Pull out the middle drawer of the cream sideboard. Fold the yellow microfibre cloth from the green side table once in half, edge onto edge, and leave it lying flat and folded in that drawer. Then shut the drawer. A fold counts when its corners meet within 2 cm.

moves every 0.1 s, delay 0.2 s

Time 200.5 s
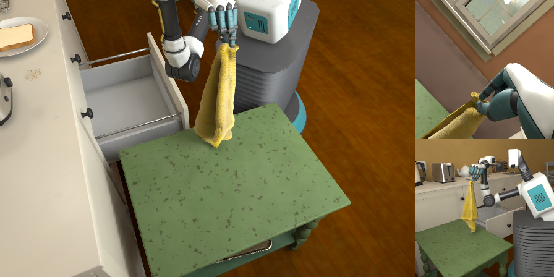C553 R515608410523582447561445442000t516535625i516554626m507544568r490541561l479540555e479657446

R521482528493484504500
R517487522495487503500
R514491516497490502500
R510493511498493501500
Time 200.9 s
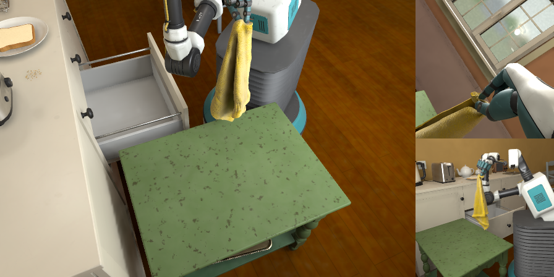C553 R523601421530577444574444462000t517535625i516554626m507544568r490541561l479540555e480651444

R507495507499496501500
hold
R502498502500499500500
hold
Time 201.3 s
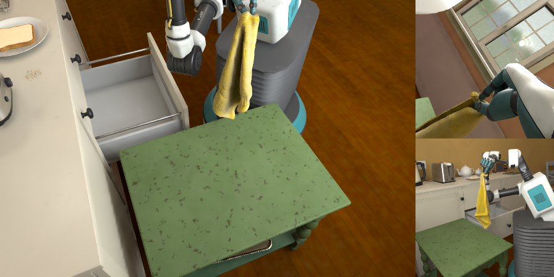C553 R525600424533577445577444468000t517535625i516554626m507544568r490541561l479540555e482649443

hold
R501499500
hold
hold
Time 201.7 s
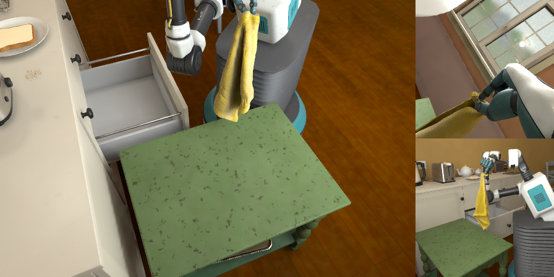C553 R525600425533577445577444469000t517535625i516554626m507544568r490541561l479540555e482649443

hold
hold
hold
hold
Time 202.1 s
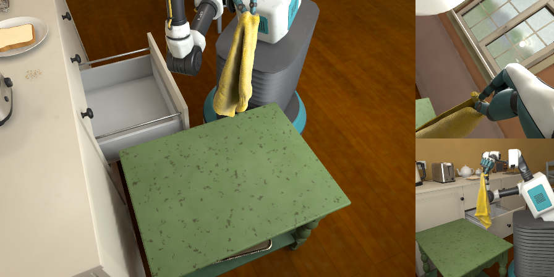C553 R525600425533577445577444469000t517535625i516554626m507544568r490541561l479540555e481650443

hold
hold
hold
hold
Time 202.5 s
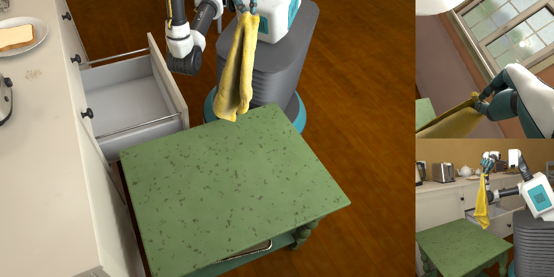C553 R525600424533577445577444469000t517535625i516554626m507544568r490541561l479540555e481650443

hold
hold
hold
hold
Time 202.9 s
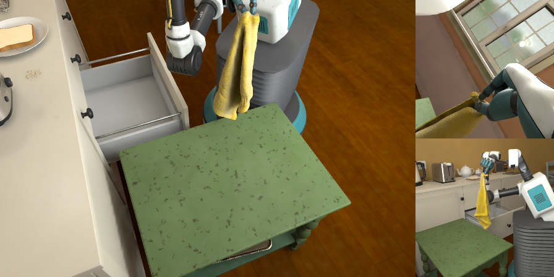C553 R525600425533577445577444469000t517535625i516554626m507544568r490541561l479540555e481650443

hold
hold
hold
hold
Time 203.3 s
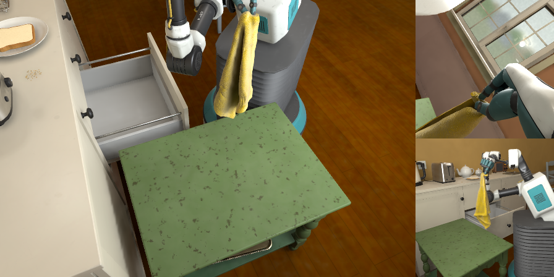C553 R525600425533577445577444469000t517535625i516554626m507544568r490541561l479540555e481650443

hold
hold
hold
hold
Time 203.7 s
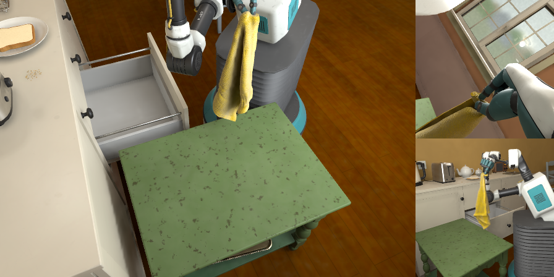C553 R525600425533577445577444469000t517535625i516554626m507544568r490541561l479540555e481650443

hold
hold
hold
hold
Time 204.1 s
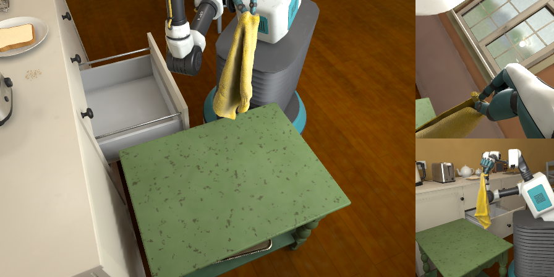C553 R525600425533577445577444469000t517535625i516554626m507544568r490541561l479540555e481650443

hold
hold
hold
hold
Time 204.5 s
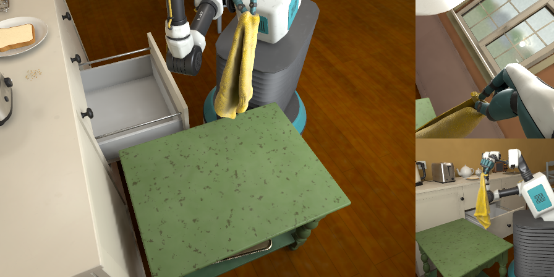C553 R525600425533577445577444469000t517535625i516554626m507544568r490541561l479540555e481650443

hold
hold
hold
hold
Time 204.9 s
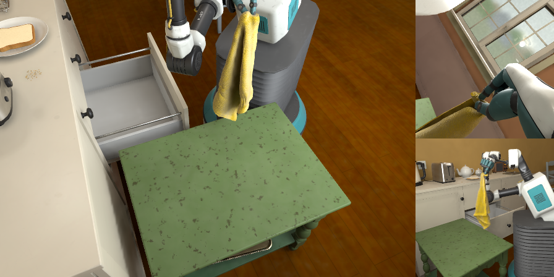C553 R525600425533577445577444469000t517535625i516554626m507544568r490541561l479540555e481650443

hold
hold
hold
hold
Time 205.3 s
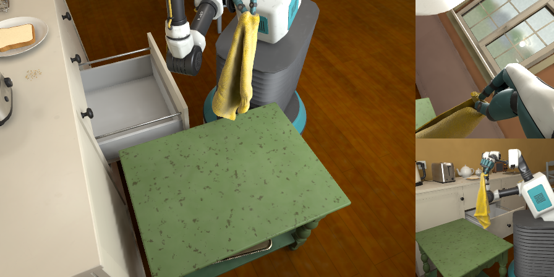C553 R525600425533577445577444469000t517535625i516554626m507544568r490541561l479540555e481650443

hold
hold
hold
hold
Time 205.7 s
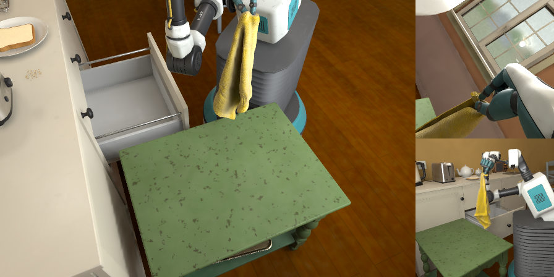C553 R525600425533577445577444469000t517535625i516554626m507544568r490541561l479540555e481650443

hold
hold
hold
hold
